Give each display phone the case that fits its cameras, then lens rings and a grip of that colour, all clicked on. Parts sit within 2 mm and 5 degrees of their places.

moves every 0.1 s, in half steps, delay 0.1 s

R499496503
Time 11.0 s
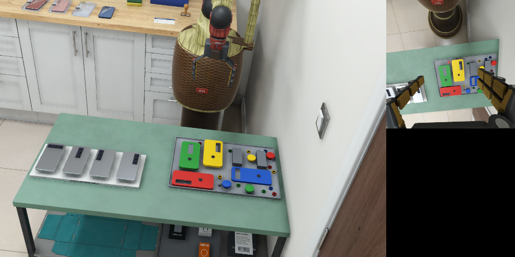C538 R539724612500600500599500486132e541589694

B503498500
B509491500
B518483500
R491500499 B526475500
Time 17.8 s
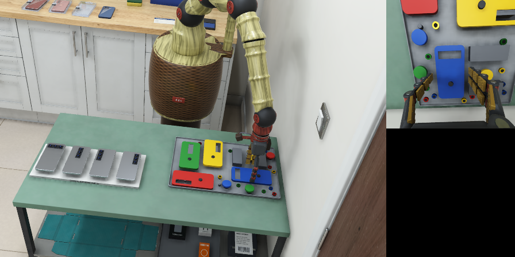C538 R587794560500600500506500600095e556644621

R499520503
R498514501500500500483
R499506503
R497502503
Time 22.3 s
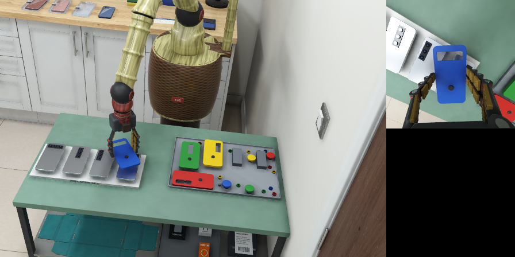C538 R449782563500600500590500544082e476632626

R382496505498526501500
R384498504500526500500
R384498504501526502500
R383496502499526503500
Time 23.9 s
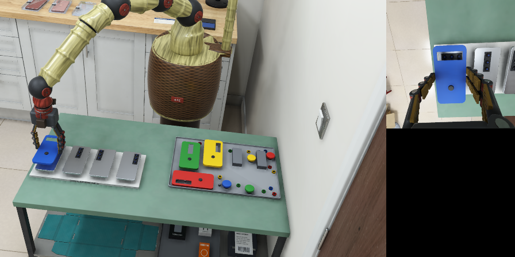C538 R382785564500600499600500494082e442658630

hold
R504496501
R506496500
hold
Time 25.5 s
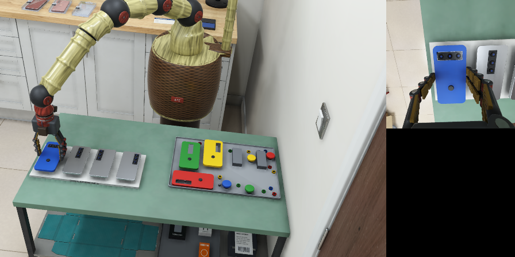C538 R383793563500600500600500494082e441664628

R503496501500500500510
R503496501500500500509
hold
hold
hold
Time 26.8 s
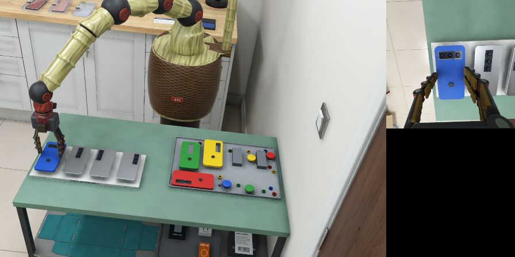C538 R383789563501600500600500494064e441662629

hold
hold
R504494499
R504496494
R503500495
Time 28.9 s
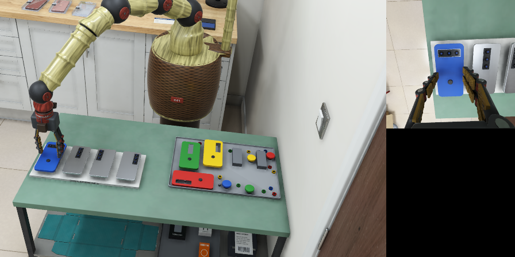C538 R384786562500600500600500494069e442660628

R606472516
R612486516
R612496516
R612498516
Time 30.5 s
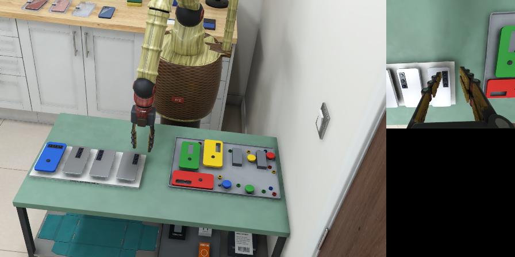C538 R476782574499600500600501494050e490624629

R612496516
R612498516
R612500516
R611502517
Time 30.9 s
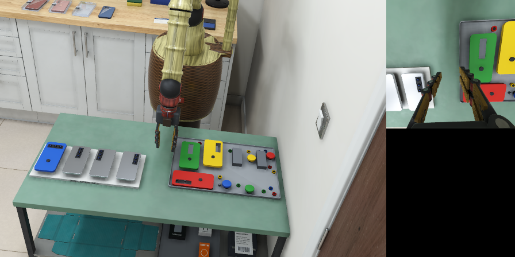C538 R500782577499600500600501494050e504621629

R604506515
R591512515
R563516511
R533518506
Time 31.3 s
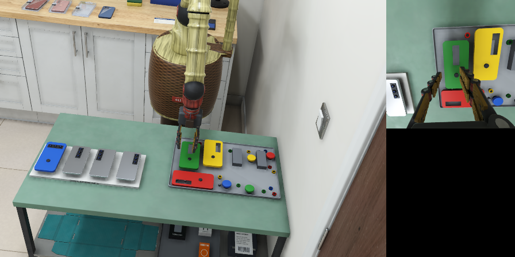C538 R521784580499600500600501494050e517622629

R511510503
R503502501
hold
R499496503499500498500
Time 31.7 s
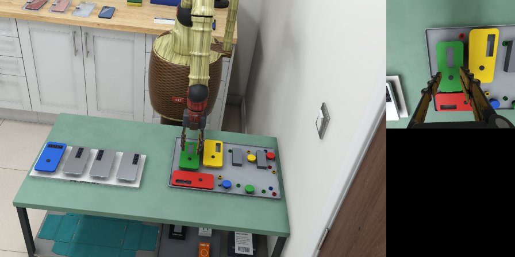C538 R524787581499600500600501494050e520623628

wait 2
R498498501
hold
R496498501
R494498502
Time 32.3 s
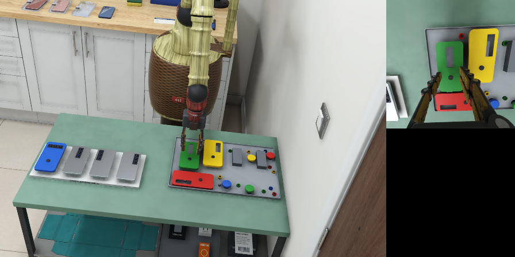C538 R524787581500600500600500494050e519624628

hold
hold
hold
R501520502
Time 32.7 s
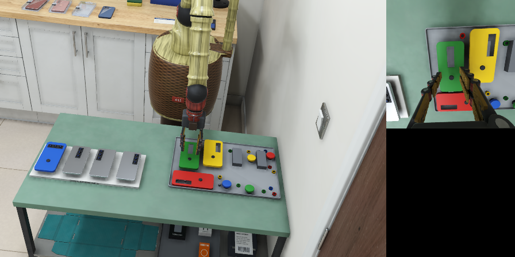C538 R523787580500600500600500494050e519624628

R501540502
R501538502
R500516500
R499502503
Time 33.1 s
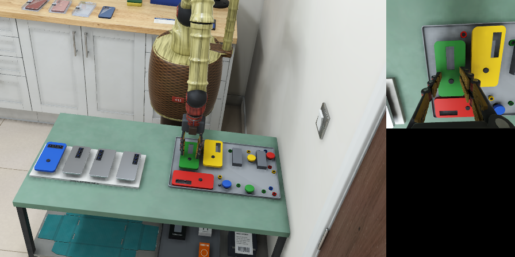C538 R524793580500600500600500494050e519629625

R497500503
R490500503
R486500502
R489500504
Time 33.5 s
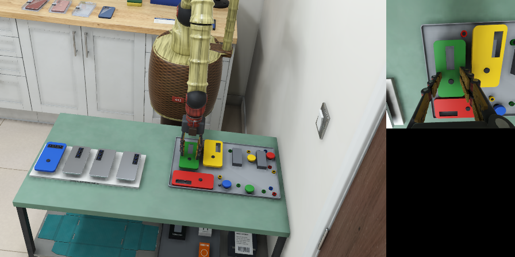C538 R523794580500600500600500494050e519629624

R493498504
R497490503
R497482505
R501474510
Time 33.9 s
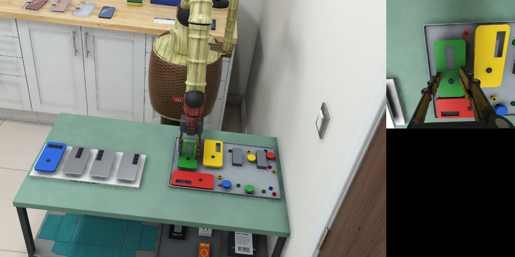C538 R522793580500600500600500494050e518628625

R501474516500500500540
R500482515500500500540
R500490506500500500540
R499498503500500500540
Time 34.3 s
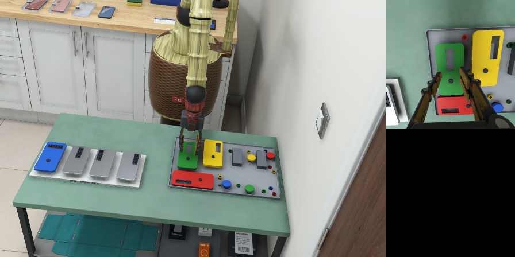C538 R522789582500600500600500494050e518625628

hold
hold
hold
hold
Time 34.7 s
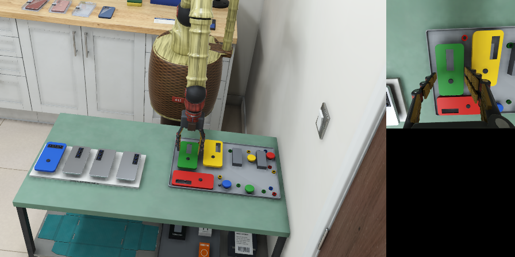C538 R522789582500600500600500494081e518625628

hold
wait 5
R499494503
hold
hold
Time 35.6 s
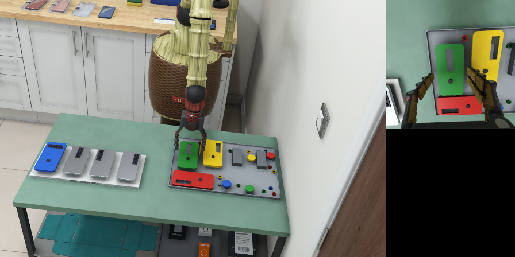C538 R522789583500600500600500494090e518625628

hold
R499514503
R499530503
R497534503
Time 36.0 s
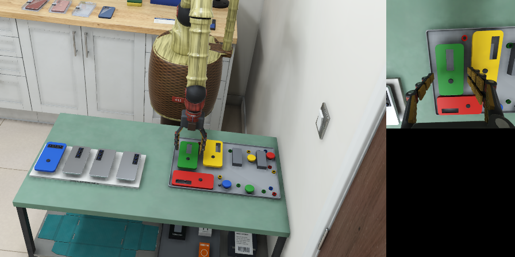C538 R522791583500600500600500494090e519627626

R498524501500500500488
R499512503
R499504504
hold
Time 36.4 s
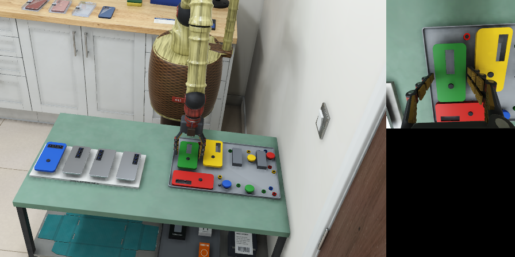C538 R522796583500600501600500494090e519630624

hold
R498496501
hold
hold
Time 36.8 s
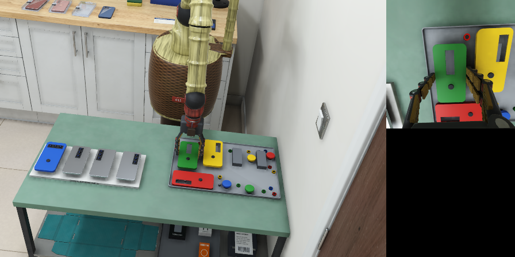C538 R522796583500600500600500494082e519630624

hold
R499480503
R494462502
R472438497
R445432493
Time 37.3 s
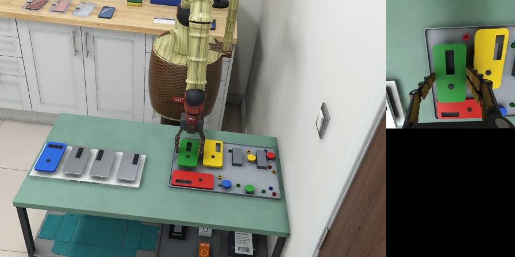C538 R521792583500600500600500494082e518627626

R415444483
R395470481
R386490480
R386496480
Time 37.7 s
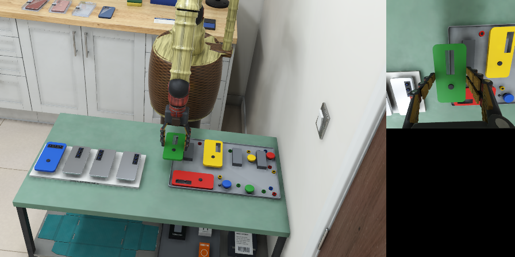C538 R500782578501600500600499494081e505621630

R386498480
R386496480
R384496481
R384498481
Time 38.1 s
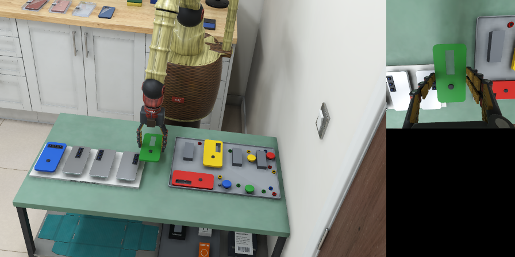C538 R480782574501600500600499494081e494624629

R386498478
R386498478
R386498480
R387498482
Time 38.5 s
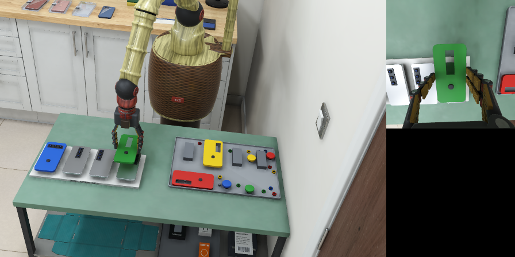C538 R456783570501600500600499494081e481628628

R388496479
R388496479
R388498479
R391502481
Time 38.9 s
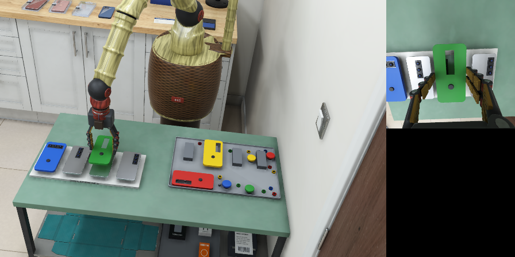C538 R432783565501600500600499494081e468635628

R399508480
R410514483
R439520488
R469520495
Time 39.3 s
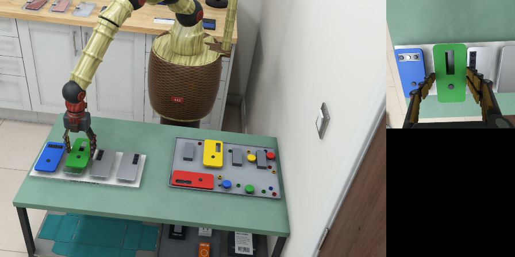C538 R410786561501600500600499494081e455647626

R493510498
hold
hold
R503498503
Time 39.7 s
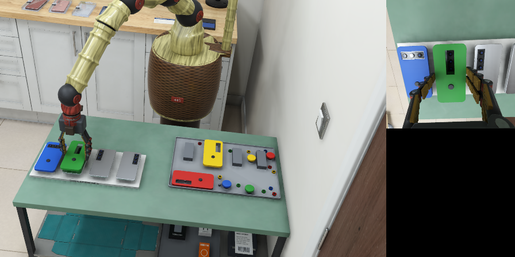C538 R409788560500600500600500494081e455649626

Re496504489
hold
R503500501
R503506501
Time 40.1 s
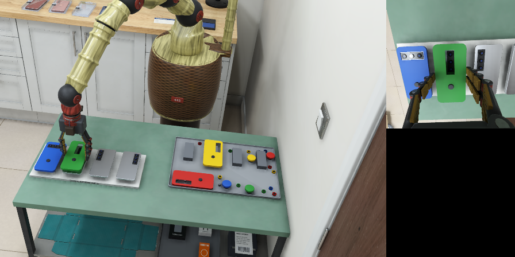C538 R409789561500600500600500494081e454649626

R503516501
R503522501
R503518501
hold
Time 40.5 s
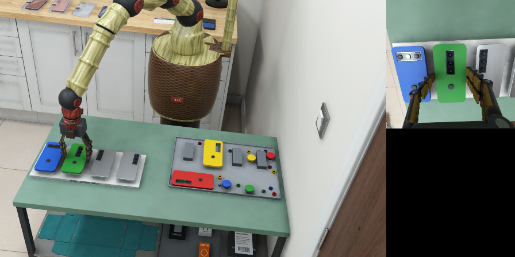C538 R409792560501600500600499494082e454651625

R501500502
hold
hold
R503496501
hold
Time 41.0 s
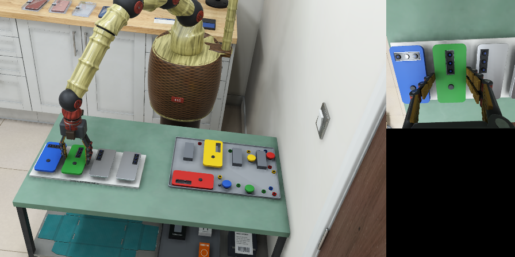C538 R409793560500600500600500494081e454652624

hold
hold
R501496502500500500510
R501496502500500500509
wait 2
R503496503
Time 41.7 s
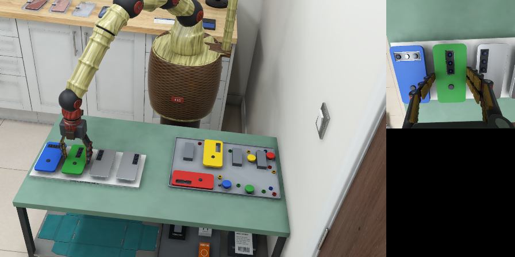C538 R409793560500600500600500494085e454652624

hold
R503490501
R501478502
R499470503500500500474
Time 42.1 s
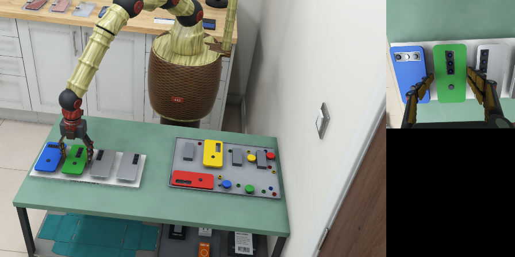C538 R409793561500600500600500494091e454652625

R499478503
hold
R503498501
hold
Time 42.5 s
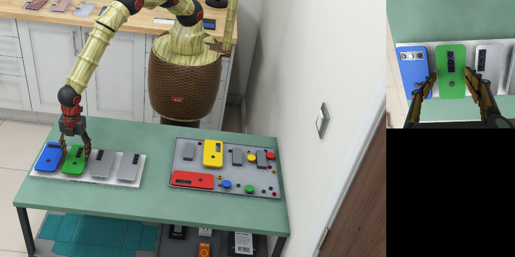C538 R409790561501600500600499494072e454650625

hold
R503496501
R503502501
R504508501
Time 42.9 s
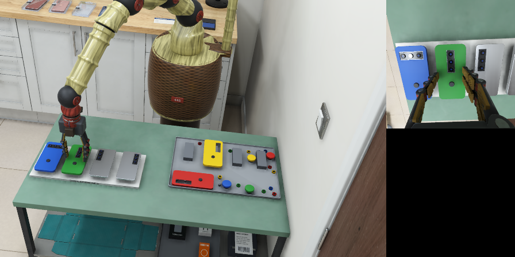C538 R409790560501600500600499494065e454650625

R505512503
R506514504
R506522506
R507526508
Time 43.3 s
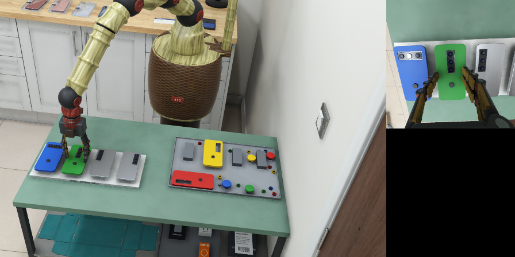C538 R409791560500600500600500494065e454651625

hold
R506524506
hold
hold
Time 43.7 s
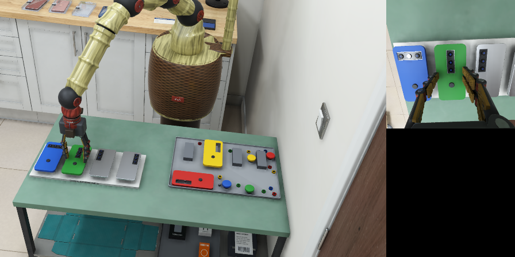C538 R409791560501600500600499494066e453652625

R505508503501500502503
R503490501
R504476501
R516462503498500501530
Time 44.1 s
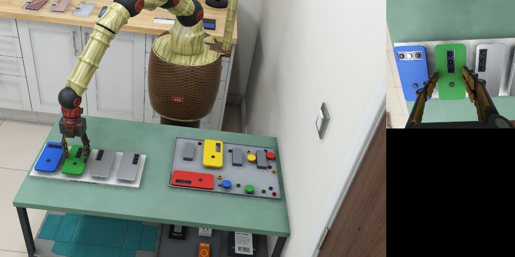C538 R409791560500600501600500494065e454652625

R549454514
R583458522
R607474524
R612488523
